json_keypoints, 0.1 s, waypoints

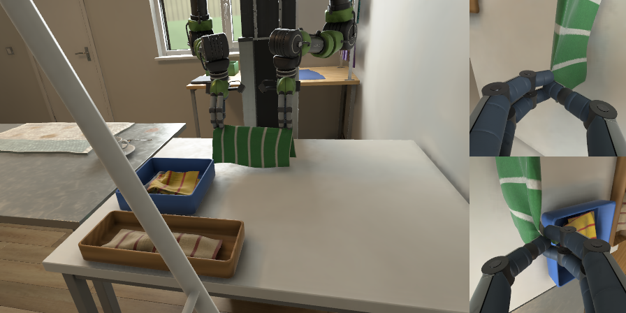R 346 -125 151, 49 0 -87, 87 -1 49, 0, tips 0 -5 144, 12 4 147, -12 -1 144. L 351 86 151, 49 0 -87, -87 2 -49, 0, tips 0 4 141, 12 -2 142, -12 -1 145. Base. Camera 1213 123 451, -88 -21 -42, -20 98 -7
{"right": {"points": [286.9, -125.6, 255.8, 337.4, -125.1, 146.5, 354.8, -125.3, 156.4], "thumb": [0.0, -5.0, 144.3], "index": [11.5, 4.5, 146.6], "middle": [-11.5, -0.6, 143.7]}, "left": {"points": [292.5, 86.3, 255.9, 342.6, 86.2, 146.4, 360.0, 85.9, 156.2], "thumb": [0.0, 3.6, 140.8], "index": [11.5, -2.0, 142.4], "middle": [-11.5, -1.4, 145.4]}, "base": [0.0, 0.0, 0.000]}

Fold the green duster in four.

{"right": {"points": [296.5, -88.5, 261.5, 339.1, -87.9, 148.9, 357.2, -88.4, 157.5], "thumb": [0.0, 17.9, 130.5], "index": [11.5, -15.4, 136.3], "middle": [-11.5, -13.5, 136.2]}, "left": {"points": [298.5, 122.6, 261.2, 341.5, 122.6, 148.7, 359.5, 121.8, 157.4], "thumb": [0.0, -10.6, 132.0], "index": [11.5, 6.6, 138.0], "middle": [-11.5, 15.1, 136.1]}, "base": [-0.1, 0.8, 0.001]}
